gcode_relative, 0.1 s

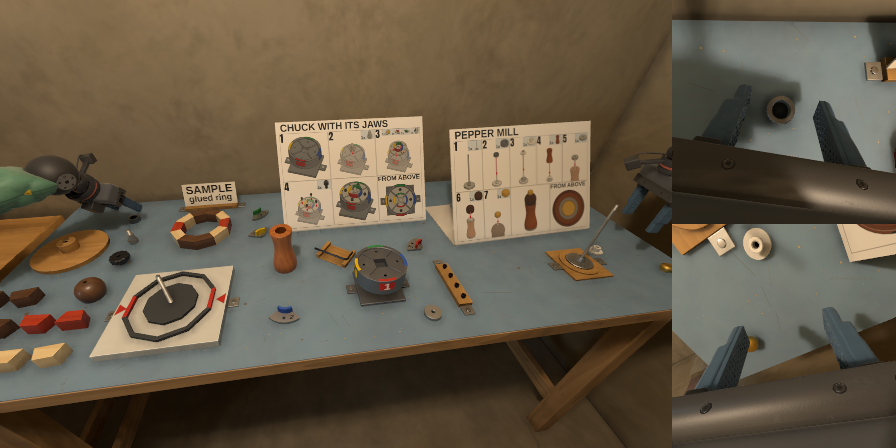R 862 -590 952, -1 0 -100, 100 9 -1, 70. L 709 759 904, 62 6 -79, 9 -100 0, 60. Base. Head 12 36. Camera 146 19 1355, 79 17 -59, 21 -98 0

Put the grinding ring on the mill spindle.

T2 G91 G1 X1.0 Y-0.3 Z-8.0 A0.0 B0.0 C0.0 S54.3
